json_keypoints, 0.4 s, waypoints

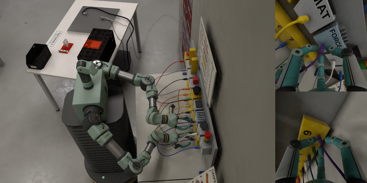R 633 -217 869, 95 3 -32, -33 9 -94, 26, tips 0 -22 147, 18 10 147, -18 10 146. L 633 -178 1033, 95 0 -32, 32 0 95, 26, tips 0 22 147, 18 -10 147, -18 -10 146. Base. Camera 447 -1101 2553, -7 62 -78, 99 -2 -11
{"right": {"points": [520.0, -220.4, 907.5, 640.9, -218.7, 890.1, 626.0, -214.7, 847.1], "thumb": [0.0, -21.9, 146.6], "index": [17.6, 9.9, 146.6], "middle": [-17.6, 10.4, 146.5]}, "left": {"points": [519.4, -178.8, 1071.7, 640.4, -178.5, 1054.7, 625.3, -178.4, 1010.8], "thumb": [0.0, 21.8, 146.6], "index": [18.2, -10.3, 146.6], "middle": [-18.2, -10.4, 146.3]}, "base": [0.0, 0.0, 0.000]}

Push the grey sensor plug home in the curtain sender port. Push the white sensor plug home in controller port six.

{"right": {"points": [518.4, -220.4, 908.6, 639.8, -218.8, 892.7, 623.8, -214.4, 846.7], "thumb": [0.0, -22.7, 147.0], "index": [18.9, 11.3, 146.7], "middle": [-19.8, 11.8, 147.0]}, "left": {"points": [516.7, -178.7, 1072.5, 638.1, -178.4, 1056.7, 622.3, -178.3, 1010.6], "thumb": [0.0, 22.2, 146.9], "index": [19.2, -11.3, 146.6], "middle": [-19.2, -11.4, 146.3]}}
